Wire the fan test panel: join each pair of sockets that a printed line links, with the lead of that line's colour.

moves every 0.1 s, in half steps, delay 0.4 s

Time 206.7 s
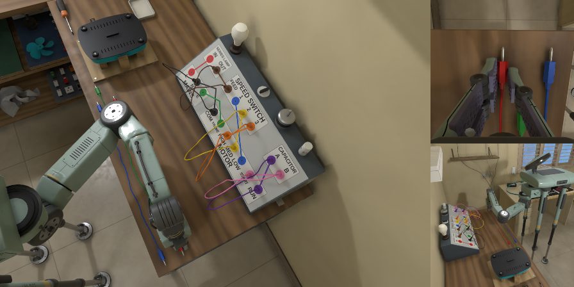C566 R496748270511597479411500454013e447711359

R475446624542514483500e391406523
R475456628546514481500e387422517
R477462630548514484500e398456514
R478466632548514485500e408484513
R480468635550512486500e391474505
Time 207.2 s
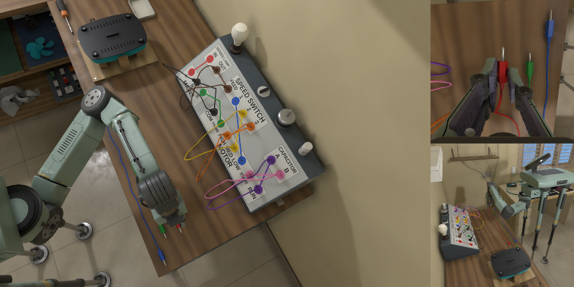C566 R493725288517598491410511458013e434696364

R480470637552512486500e381472498
R482474639552512486500e390494497
R488478638552512488500e403516499
R494482640552510490500e410524497
R494486636552508490500e416528494
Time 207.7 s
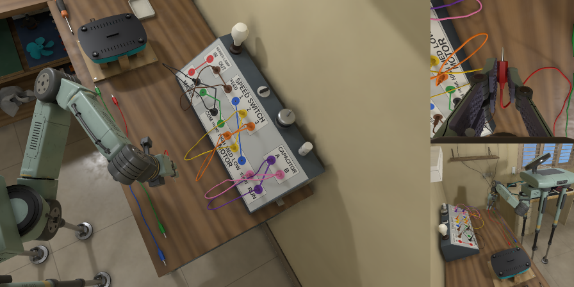C566 R487715323533590528410539481013e405684367

R498490637552508490500e424544497
R502492639551506492500e436552499
R506496638549504494500e446548498
R508500636549504494500e456542495
R510506636549504494500e464548498
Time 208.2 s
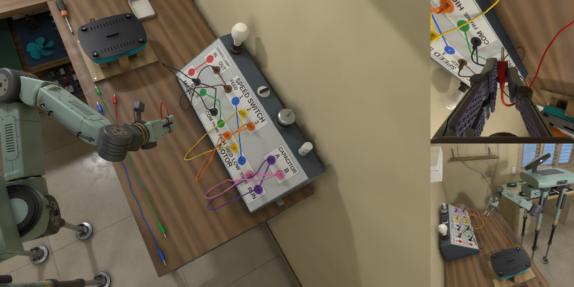C566 R484709356544568559413549509013e379686366

R512514634545504493500e476554501
R518526619533502496500e495552507
R523536599521500496500e511548511
R529546578510500499500
R534552556
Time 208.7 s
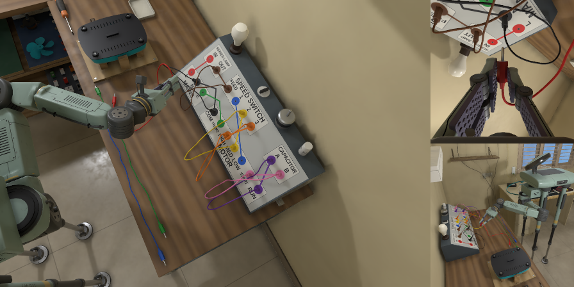C566 R485708397550530581417542536013e366698365

R532550532
R528544517
R517528506
hold
hold
